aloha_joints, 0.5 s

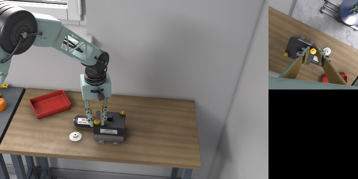R joints 29 46 90 0 44 134, 775 -422 122, -1 0 -100, -29 96 0, 36. Torso joints 143. Camera -290 -601 1237, 76 1 -65, 6 -100 5
[0.514, 0.806, 1.571, -0.004, 0.770, 2.331, 0.20, 0.143]

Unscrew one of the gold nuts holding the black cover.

[0.515, 0.804, 1.576, -0.001, 0.762, 2.883, 0.00, 0.143]
